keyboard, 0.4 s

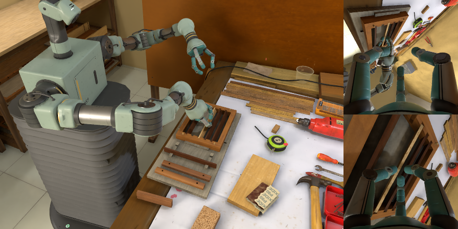R 154 862 965, 54 81 24, 83 -45 -34, 18, tips 0 -17 146, 15 9 146, -15 9 146. L 151 721 1177, 36 50 -79, 93 -12 35, 52, tips 0 34 147, 29 -17 147, -29 -17 146. Base. Camera 911, 0 65 76, 100 1 0

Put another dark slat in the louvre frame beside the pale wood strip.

R> a11 r44 s18 i3 e9 j1 z9 thumb 0 -6 0 index 4 2 0 middle -4 2 0 L> x1
